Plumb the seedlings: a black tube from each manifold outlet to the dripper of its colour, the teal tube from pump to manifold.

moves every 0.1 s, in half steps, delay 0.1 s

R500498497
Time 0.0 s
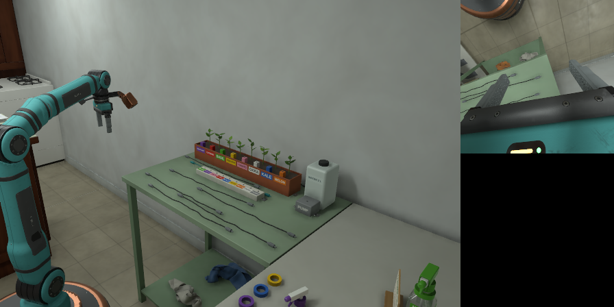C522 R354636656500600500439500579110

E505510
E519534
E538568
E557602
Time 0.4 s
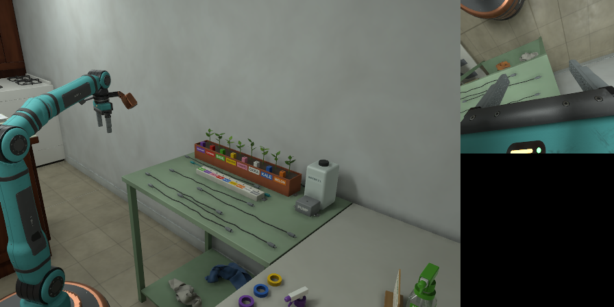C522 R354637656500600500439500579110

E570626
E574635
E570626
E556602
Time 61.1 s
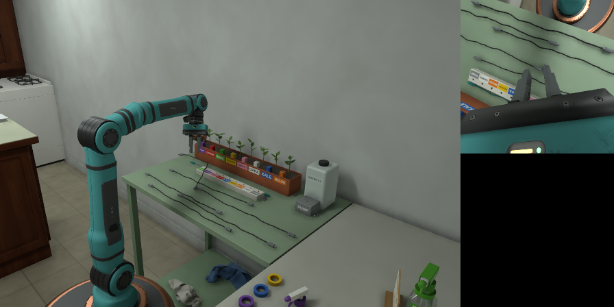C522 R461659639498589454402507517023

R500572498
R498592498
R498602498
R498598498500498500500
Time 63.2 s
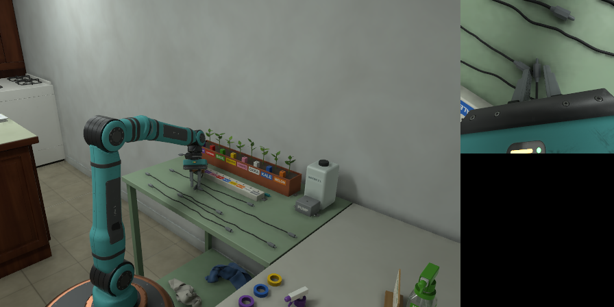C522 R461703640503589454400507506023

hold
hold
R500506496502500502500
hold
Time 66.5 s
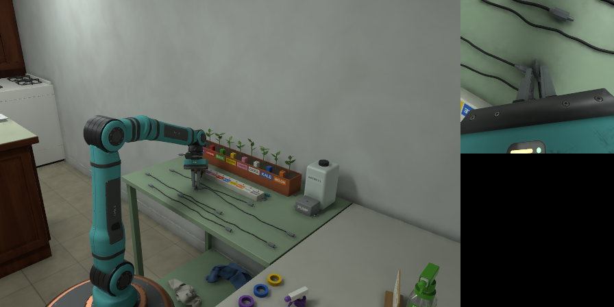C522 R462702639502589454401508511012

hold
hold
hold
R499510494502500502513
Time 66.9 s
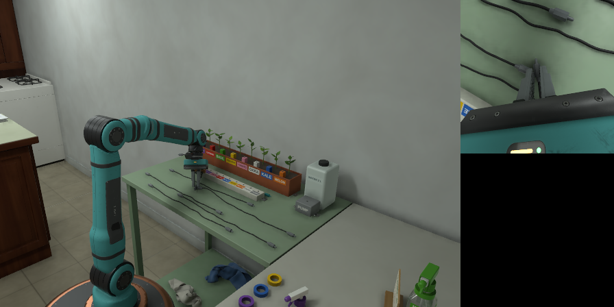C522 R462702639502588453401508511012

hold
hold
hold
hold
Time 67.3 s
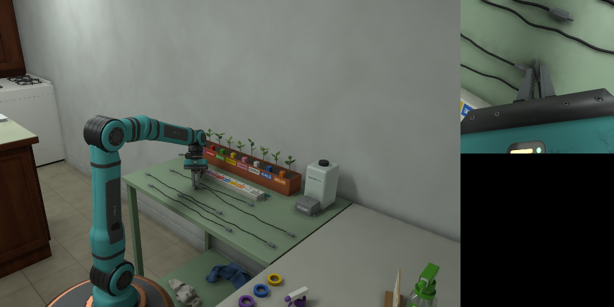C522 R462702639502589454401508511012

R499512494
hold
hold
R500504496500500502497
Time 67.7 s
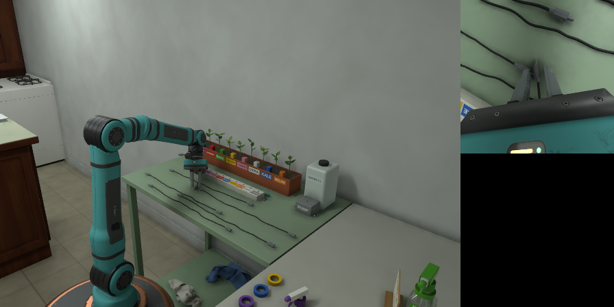C522 R462702639502589454401508511025

R499496494
R497480494
R498462496
R498450498
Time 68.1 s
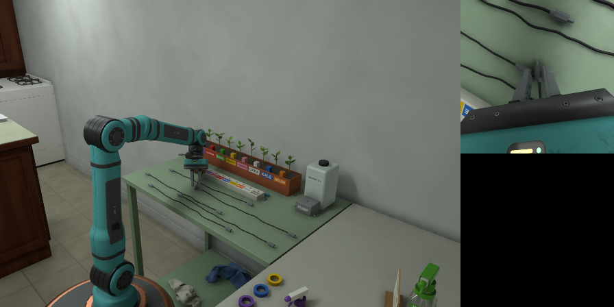C522 R462701639501589453401507511022

R500456498
R500470498
hold
hold
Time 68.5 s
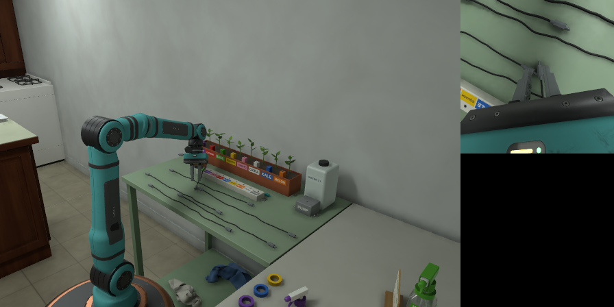C522 R462694639501589454401507511022

hold
R517498494502494500500
R539496490504488500500
R571496483508478501500
R593496481510468501500
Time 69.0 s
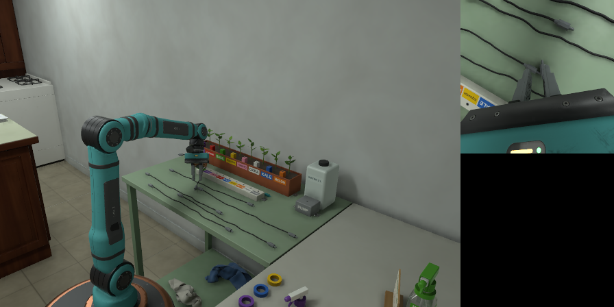C522 R465694638503589455401507508022

R613494477512456503500
R624494475514448502500
R629492472516442505500
R628494472517438505500
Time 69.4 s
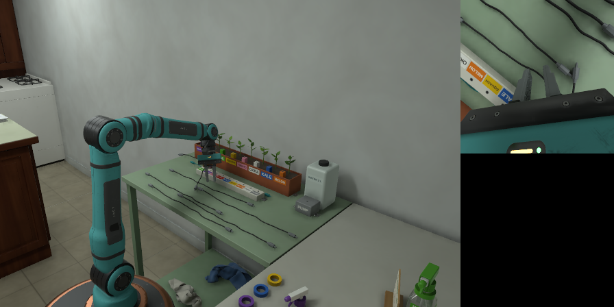C522 R483693635510592463401505484022

R624492474516436508500
R624492474516436508503
R623492474515438511500
R626494473513438510500
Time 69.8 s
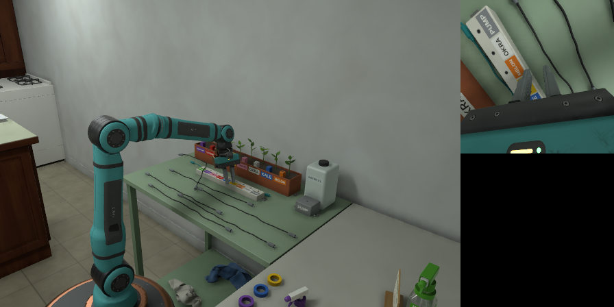C522 R506693630517596478415503448024

R628494473512440511500
R628494473509444511500
R619494476508452512500
R605494480504460509500
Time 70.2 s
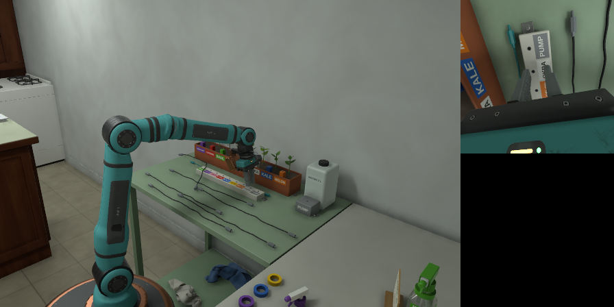C522 R530692625515599492440503420025

R580494484502472506500
R556496489502482503500
R528496493501490502500
R512496497
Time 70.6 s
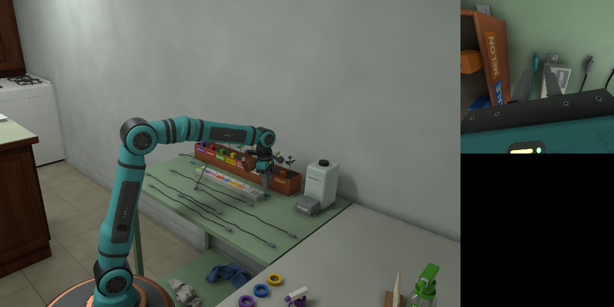C522 R546691622510599497457502410025

hold
hold
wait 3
R496498502
hold
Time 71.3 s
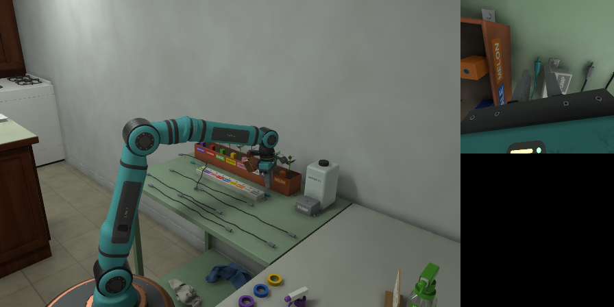C522 R548691622510599497459502409025

hold
hold
R497514499500504500500
R497530499500506500500
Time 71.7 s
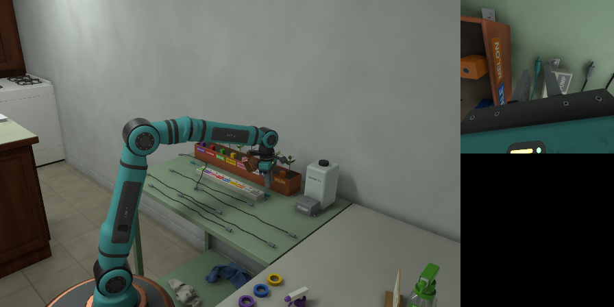C522 R548691622510599497459502409025

R497546499
R497548499
R497544499
R497536499
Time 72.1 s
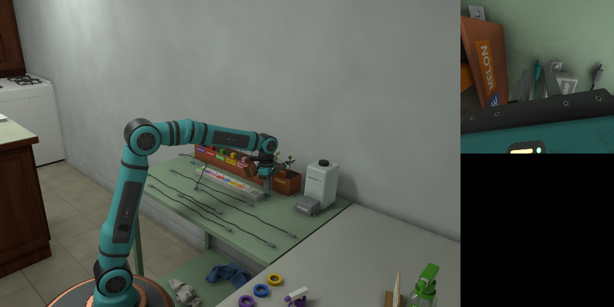C522 R548700622510599497456502410025

R498524501
R497516499
R496512502
R496508502500500500475
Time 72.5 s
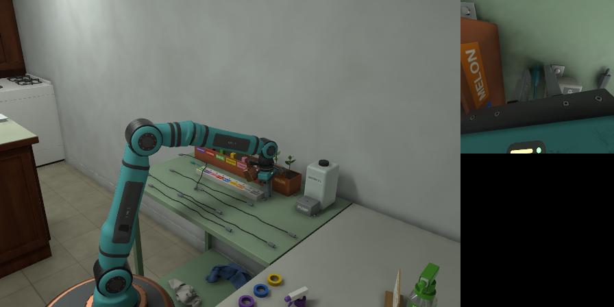C522 R548704622510599497456502410025

hold
hold
hold
hold
hold
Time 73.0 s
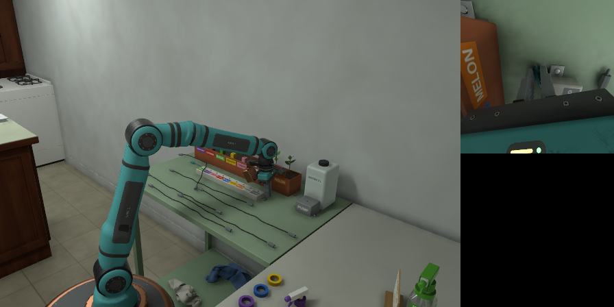C522 R547704622510599497456501410012

R498486501
R500466500
R499430498503502496500
R502400495505506496500
R505372488508510494500
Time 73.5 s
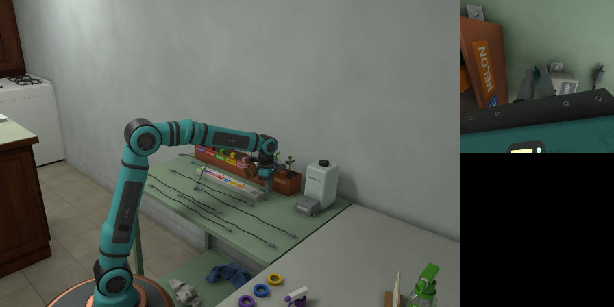C522 R548697622510599498456502410012

R512356483513516491500
R517346476519520485500
R521346472523522480500
R525348471525522476500
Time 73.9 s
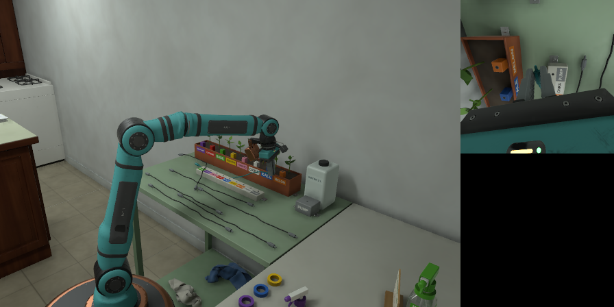C522 R550672618517598505447514416012

R526350471524522475500
R526350472524522471500
R529350468523522470500
R529350469522522470500
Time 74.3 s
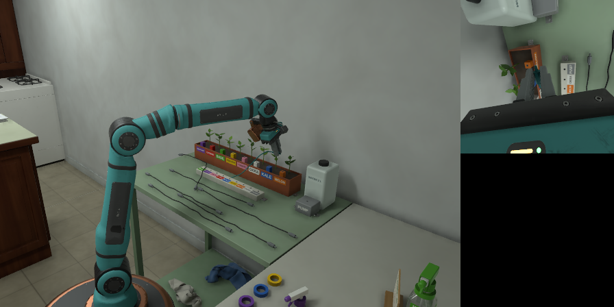C522 R556645613534593516440535428012

R531350466519522470500
R531350463520520471500
R535350461519518471500
R535352459520518472500
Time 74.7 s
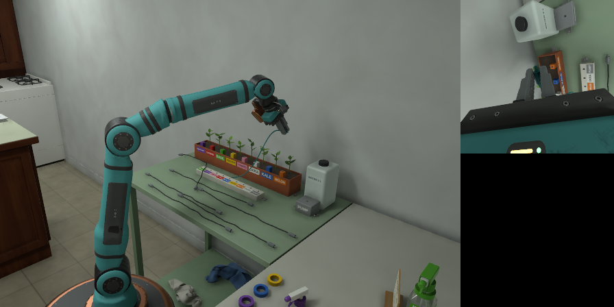C522 R561617607552583522439554442012

R534352458517518473500
R534354453516516474500
R530356446515514473500
R516364430515514476500
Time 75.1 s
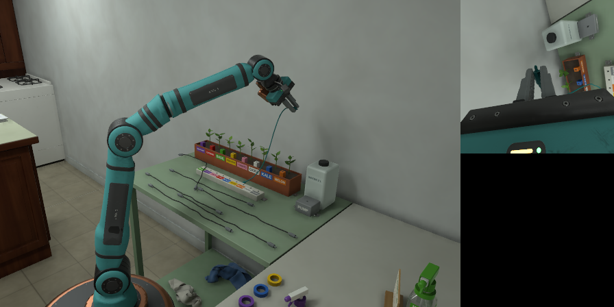C522 R568591598567570524444569455012

R498380412511512480500
R481434390504508491500
R477496379497502500500
R497558382493498510500
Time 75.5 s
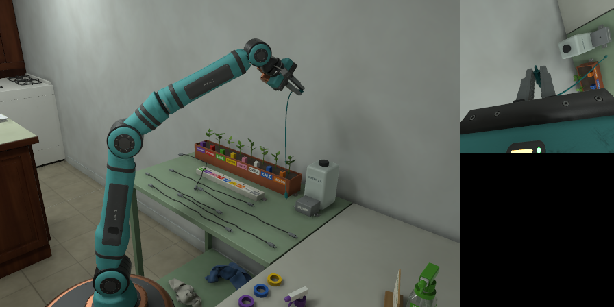C522 R568573582575562524448577462012

R525592394489496515500
R552614409487494518500
R564618418487494518500
R565616421488494516500
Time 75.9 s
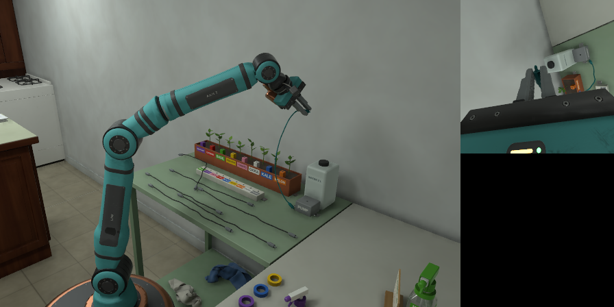C522 R573590563568570522443570456012

R566614422489494517500
R567614423488494518500
R569614422488494518500
R568614424488494518500
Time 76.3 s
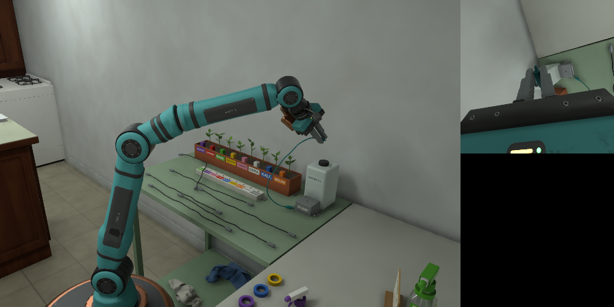C522 R586612548559578519438560449012

R570612423487496518500
R570612423486496520500
R570612421486496520500
R569614422486496519500
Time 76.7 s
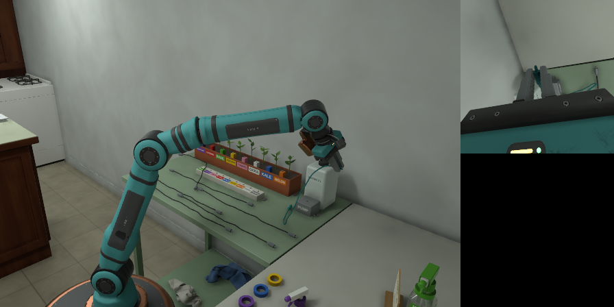C522 R600633534549586514434548442012

R568612422486496519500
R569612425487496521500
R569614425486496522500
R568616424486496522500
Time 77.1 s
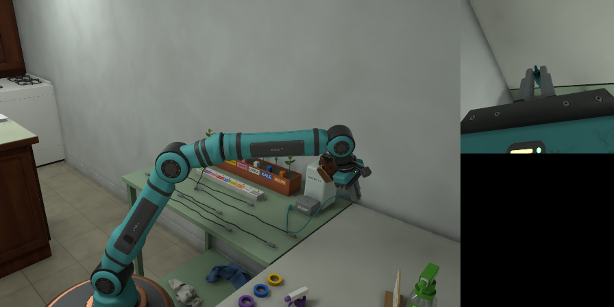C522 R613654520537592508430534437012

R567618426486498522500
R562620429485498522500
R557624435487498523500
R550626443487498523500
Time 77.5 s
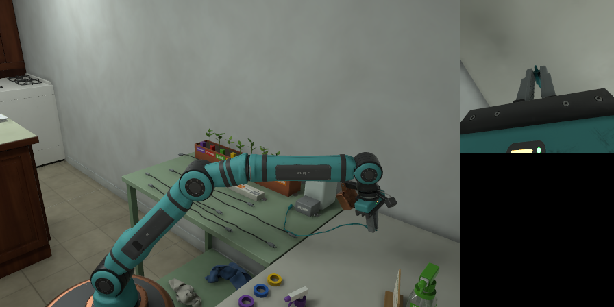C522 R625677506523597500428518433012

R541624450490498523500
R530606462492500517500
R520584472495500512500
R511550483
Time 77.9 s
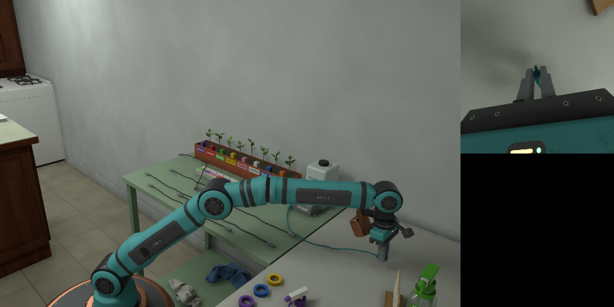C522 R633699498510599495427504432012

R504528493497500503515
R500510497
hold
hold
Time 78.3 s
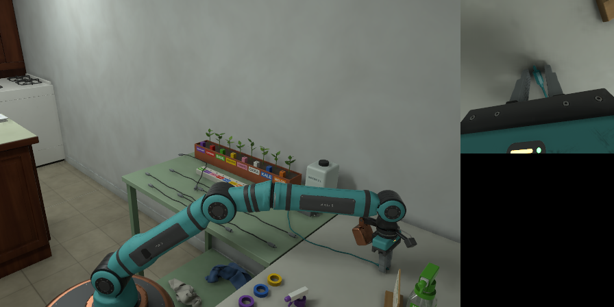C522 R634705496508599493427501432027

hold
R497496500
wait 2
R482494513500504500500
R464494527499510499500
R440490548497520497500
R422488562497528497500
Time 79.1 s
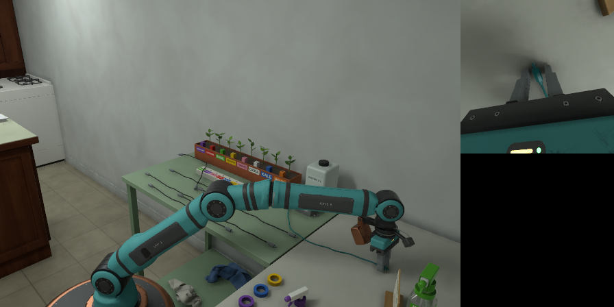C522 R632705498508599493425501434027

R404486579497538497500
R393486590495544496500
R386486593495548497500
R387486593495552497500
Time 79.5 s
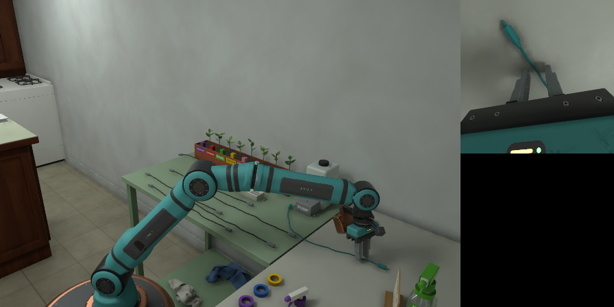C522 R616703511508599489413501451027

R388488590494554499500
R391488590492556499500
R392488589492558500500
R393486589492560501500
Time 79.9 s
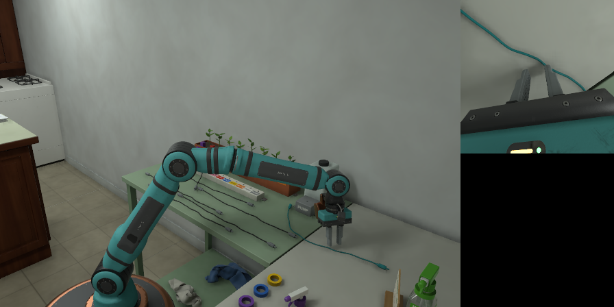C522 R596702528505598482401502483027

R395486586494560502500
R396488586494560502500
R397488584492560503500
R397488585493562504500
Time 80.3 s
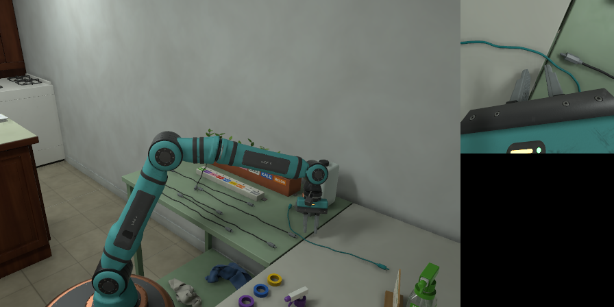C522 R577700544497597477402502520027

R398488584493562504500
R399488584493564505500
R399488582495564507500
R399488583496564508500
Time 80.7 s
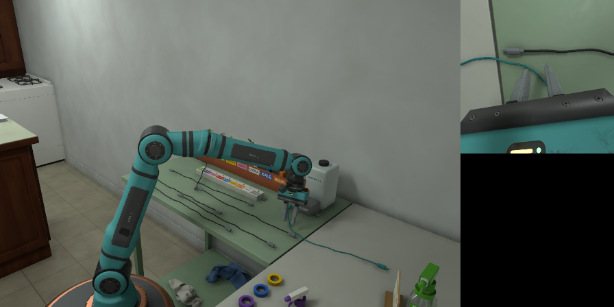C522 R559698559485596475417502556027

R398488583496562508500
R398488585496562507500
R399488585497562507500
R399488585497562508500
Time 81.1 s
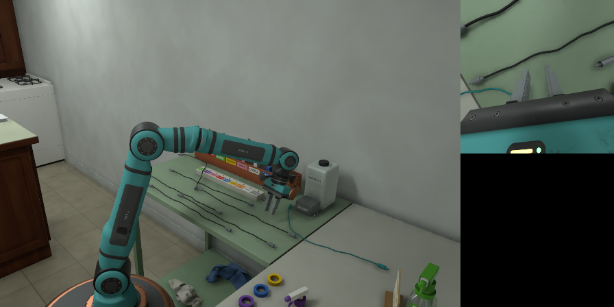C522 R541697574472594480445501584027

R398488584500562509500
R397488586501562509500
R395488588502562509500
R395488590502562509500
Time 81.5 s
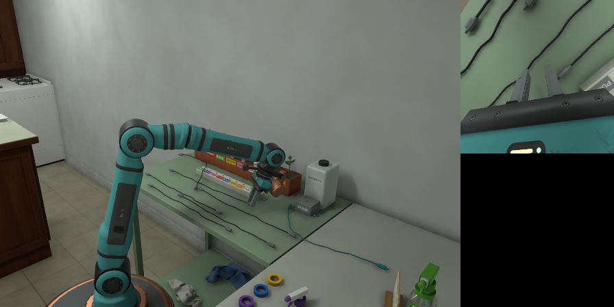C522 R522695589462592492481501598027

R393488591503560508500
R392488591502558508500
R391486593503556508500
R390486594505556507500
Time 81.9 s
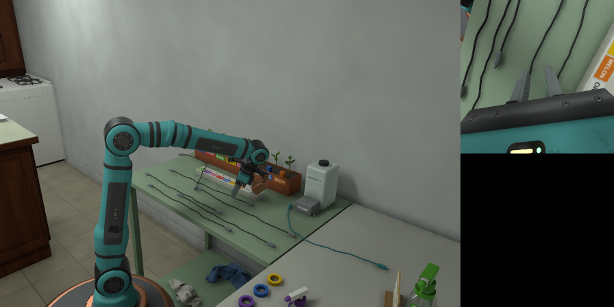C522 R503694605458590507519501598027

R388486596506554507500
R388486594507550506500
R398488587505542506500
R411488577505534504500
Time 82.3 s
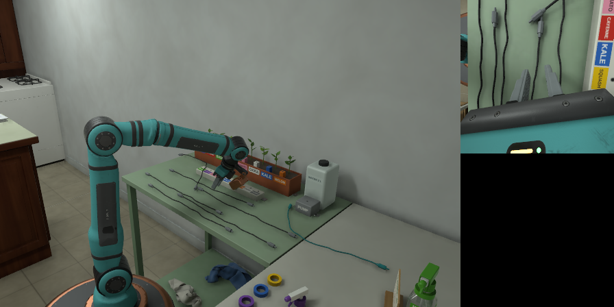C522 R483692622459588523550501587027

R434492559504526502500
R454492542504518502500
R475494523
R489496509503504500500
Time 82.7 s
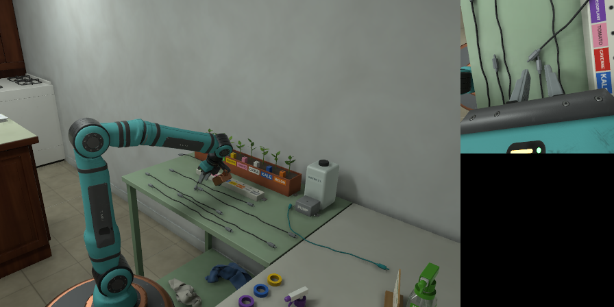C522 R469691634462587531565501576027

hold
hold
hold
hold
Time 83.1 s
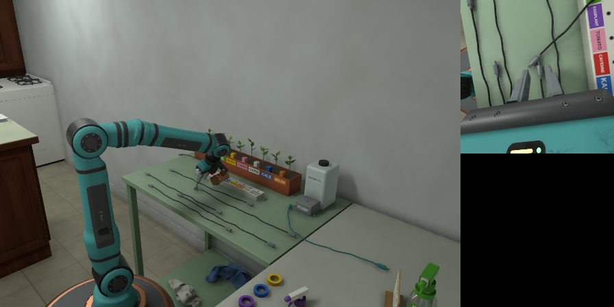C522 R468690635462587533566500575027

hold
R501498499
hold
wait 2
R496520501500502500500
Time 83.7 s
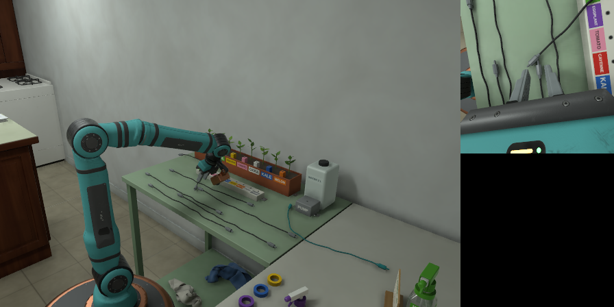C522 R469691635462587533566500575027

R494542502500504500500
R494558502500506500500
R497554503
R497544500
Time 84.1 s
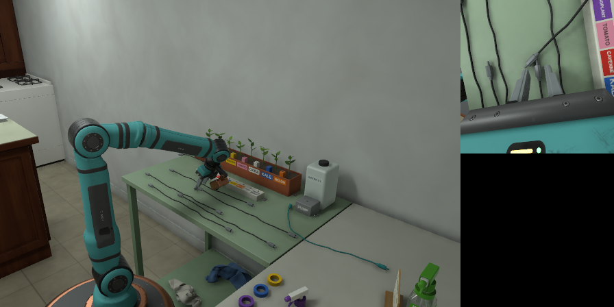C522 R468698636463586534568500573027

R499532499
R499518499
R499508499
hold
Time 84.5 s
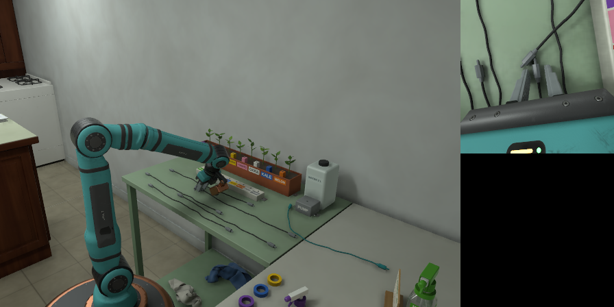C522 R468704636463587534568500573027

hold
R499498499500500500473
hold
hold
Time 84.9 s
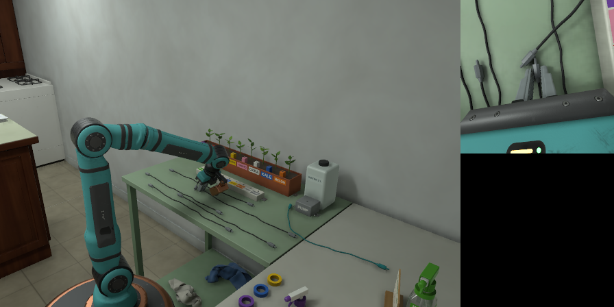C522 R468704636463587534568500573013

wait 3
R500484500497500497500
R501472501495496494500
R505460506488490484500
R511458509478480474500
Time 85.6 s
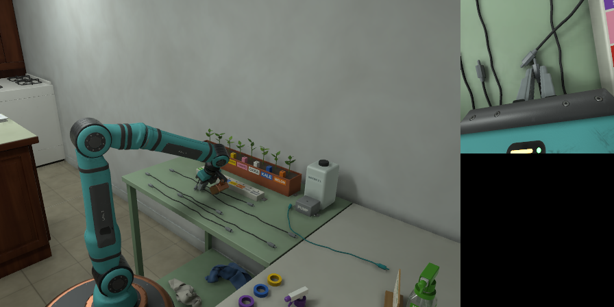C522 R468702636464588533568500573012

R519456515470474460500
R524458519466468453500
R527462522467466447500
R529468524469464444500
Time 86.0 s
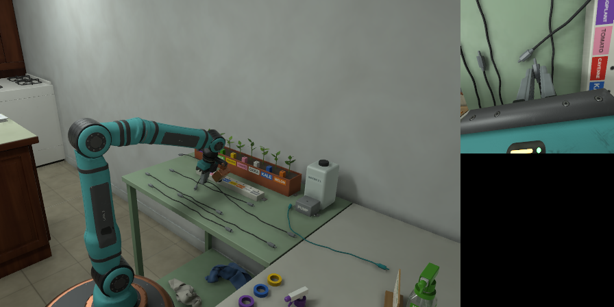C522 R471695638481597513556500583012

R531472524471466440500
R531476524473466440500
R533478524479466439500
R533482524482464438500
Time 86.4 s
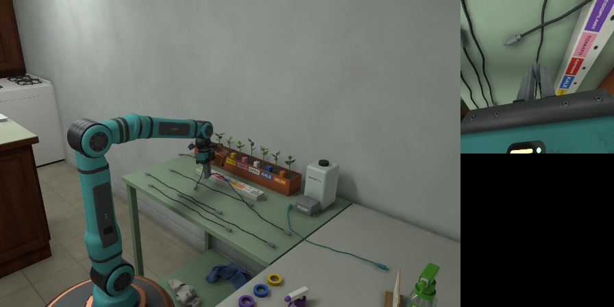C522 R477690643516598494537500593012

R535484524486464437500
R537486523489464435500
R543490522492466434500
R545494519496466436500
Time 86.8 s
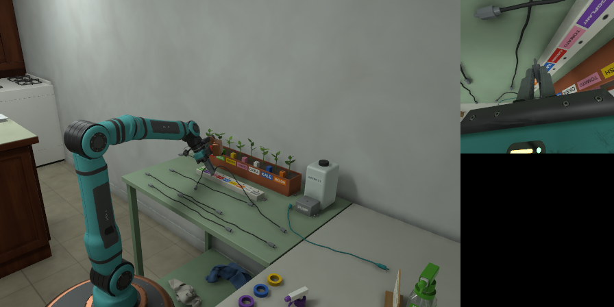C522 R484687648554584492515500599012

R546500518498468442500
R543506514502472450500
R538512510502480464500
R532514504503488478500
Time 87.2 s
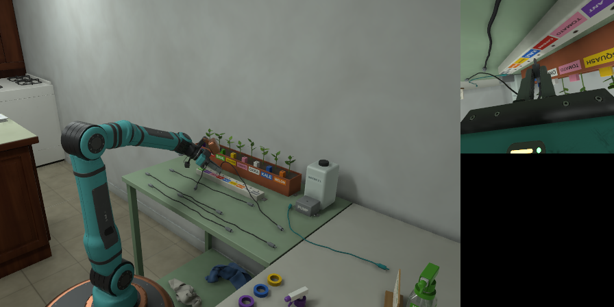C522 R492686652581558504495500600012

R522508502
hold
hold
hold
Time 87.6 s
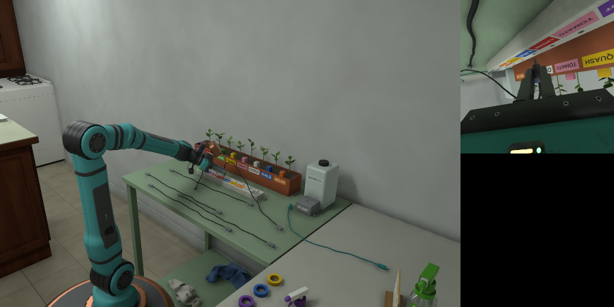C522 R497688653586550509490500599012

hold
hold
R498498496
hold
hold
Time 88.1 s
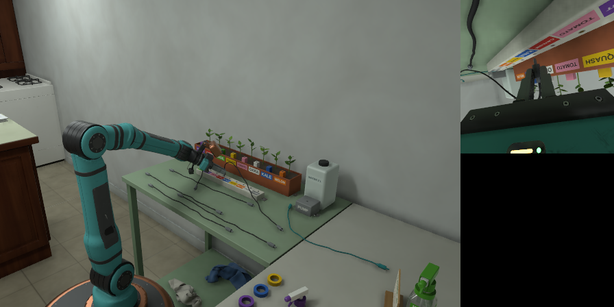C522 R496688652586550509490500599012

R500498498
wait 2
R510506499500500498500
R522512500
R532514503500500498500
